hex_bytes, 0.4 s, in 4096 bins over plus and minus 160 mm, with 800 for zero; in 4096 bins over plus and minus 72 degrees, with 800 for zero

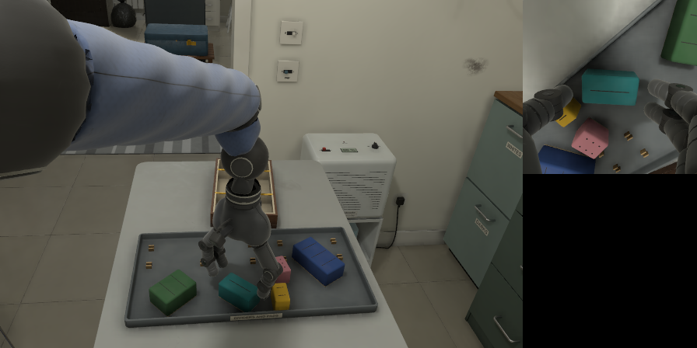R -6 604 599, 0 100 0, -82 0 58, 87, tips 0 -56 177, 15 54 178, -15 54 178. Base. Camera 677, 3 53 85, 100 -6 0

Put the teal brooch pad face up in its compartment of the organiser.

8088088EF8008008007C78008468008007BB8008007BB800800800800
